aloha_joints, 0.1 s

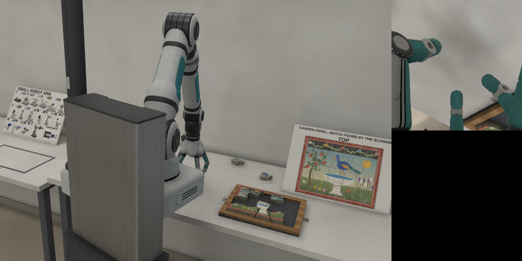R joints -22 30 123 -2 28 108, 461 158 76, 0 -2 -100, 10 -99 2, 68, tips 0 -42 147, 113 -37 129, 25 34 147, -25 34 146, -112 -36 130. Torso joints 715. Base. Camera -648 -639 746, 77 55 -33, 59 -80 5
[-0.383, 0.521, 2.139, -0.036, 0.485, 1.886, 0.43, 0.000, -0.042, 0.147, 0.113, -0.037, 0.129, 0.025, 0.034, 0.147, -0.025, 0.034, 0.146, -0.112, -0.036, 0.130, 0.715, 0.000, 0.000, 0.000]

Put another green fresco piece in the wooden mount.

[-0.501, 0.527, 2.136, -0.001, 0.485, 1.747, 0.43, 0.000, -0.042, 0.147, 0.114, -0.037, 0.128, 0.025, 0.034, 0.147, -0.024, 0.033, 0.146, -0.114, -0.037, 0.128, 0.715, 0.000, 0.000, 0.001]
